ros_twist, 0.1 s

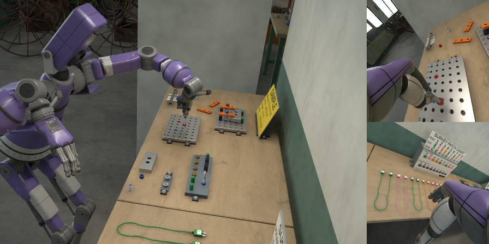R 375 -406 318, 0 0 -100, 92 -38 0, 96, tips 15 -12 123, 21 106 124, 4 106 125, -13 107 122. L 508 387 126, 0 0 -100, 63 -78 0, 0, tips 15 -38 124, 16 -57 125, 7 -45 63, -10 -43 55. Base. Camera 939 -1139 954, -24 84 -48, 95 31 7

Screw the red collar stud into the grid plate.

right_twist: {linear: {x: 0.000, y: 0.000, z: 0.000}, angular: {x: 0.00, y: 0.00, z: 0.00}}
right_gripper: {position: 0.096}
right_thumb: {thumb_x: 0.000, thumb_y: 0.000, thumb_z: 0.000}
right_index: {index_x: 0.000, index_y: 0.000, index_z: 0.000}
right_middle: {middle_x: 0.000, middle_y: 0.000, middle_z: 0.000}
right_ring: {ring_x: 0.000, ring_y: 0.000, ring_z: 0.000}
left_twist: {linear: {x: -0.077, y: 0.127, z: -0.006}, angular: {x: 0.00, y: -0.01, z: 0.70}}
left_gripper: {position: 0.000}
left_thumb: {thumb_x: 0.000, thumb_y: 0.000, thumb_z: 0.000}
left_index: {index_x: 0.000, index_y: 0.000, index_z: 0.000}
left_middle: {middle_x: 0.000, middle_y: 0.000, middle_z: 0.000}
left_ring: {ring_x: 0.000, ring_y: 0.000, ring_z: 0.000}
cmd_vel: {linear: {x: 0.000, y: 0.000}, angular: {z: 0.00}}
